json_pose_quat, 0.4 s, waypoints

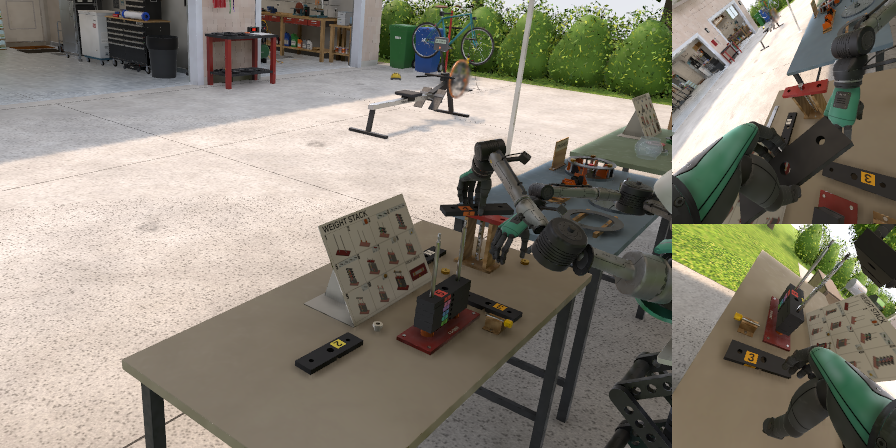R 549 21 138, -2 0 -100, 28 96 0, 76, tips 15 1 124, 21 92 126, 4 92 125, -13 93 121, -28 94 107. L 607 182 325, -3 -2 -100, -69 72 0, 50, tips 15 -13 125, 21 -79 125, 4 -78 125, -13 -77 122, -28 -73 109. Base. Camera -167 1710 907, 60 -71 -37, -75 -66 5
{"right": {"position": [0.549, 0.021, 0.138], "rotation": [0.011, -0.142, -0.990, 0.000], "gripper": 0.076, "thumb": [0.015, 0.001, 0.124], "index": [0.021, 0.092, 0.126], "middle": [0.004, 0.092, 0.125], "ring": [-0.013, 0.093, 0.121], "little": [-0.028, 0.094, 0.107]}, "left": {"position": [0.607, 0.182, 0.325], "rotation": [0.017, 0.374, -0.927, 0.006], "gripper": 0.050, "thumb": [0.015, -0.013, 0.125], "index": [0.021, -0.079, 0.125], "middle": [0.004, -0.078, 0.125], "ring": [-0.013, -0.077, 0.122], "little": [-0.028, -0.073, 0.109]}, "base": [0.000, 0.000, 0.000]}

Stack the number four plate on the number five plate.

{"right": {"position": [0.549, 0.128, 0.071], "rotation": [0.014, 0.047, -0.999, 0.002]}, "left": {"position": [0.618, 0.282, 0.374], "rotation": [0.012, 0.586, -0.810, 0.010], "gripper": 0.035, "thumb": [0.017, -0.052, 0.113], "index": [0.020, -0.056, 0.120], "middle": [0.004, -0.065, 0.122], "ring": [-0.012, -0.070, 0.120]}}
